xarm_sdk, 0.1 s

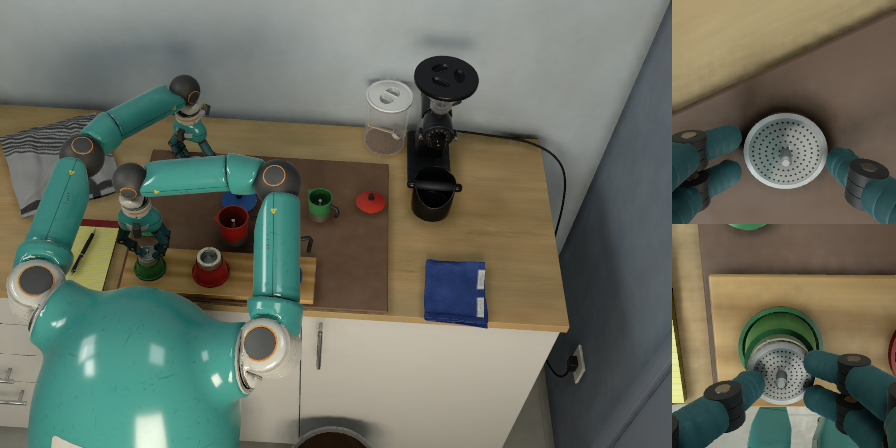R 332 131 95, 1 0 -100, 26 -97 0, 22, tips 0 -20 145, 12 20 147, -12 19 146. L 674 154 32, 0 0 -100, -27 -96 0, 50, tips 0 34 145, 12 -33 147, -12 -33 146. Base. Camera -628 -481 1551, 61 12 -78, 24 -97 4
right.set_servo_cartesian([332.4, 130.9, 94.6, 179.8, -0.7, 15.0])
right.set_gripper_position(150)
right.move_thumb(0.0, -20.1, 145.2)
right.move_index(11.5, 19.6, 146.7)
right.move_middle(-11.5, 19.0, 146.3)
left.set_servo_cartesian([674.2, 153.8, 31.6, 179.8, 0.2, -15.6])
left.set_gripper_position(335)
left.move_thumb(0.0, 33.9, 145.1)
left.move_index(11.5, -32.9, 146.6)
left.move_middle(-11.5, -32.9, 146.5)
base.move(0.0, 0.0, 0.0)

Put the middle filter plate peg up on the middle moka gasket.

right.set_servo_cartesian([332.4, 131.0, 92.1, 179.9, -0.8, 15.0])
right.set_gripper_position(52)
right.move_thumb(0.0, -11.1, 142.2)
right.move_index(11.5, 12.1, 144.5)
right.move_middle(-11.5, 12.4, 144.4)
left.set_servo_cartesian([674.5, 153.4, 32.0, 179.8, 0.2, -15.6])
left.set_gripper_position(334)
left.move_thumb(0.0, 34.2, 145.1)
left.move_index(11.5, -33.1, 146.5)
left.move_middle(-11.5, -33.1, 146.4)
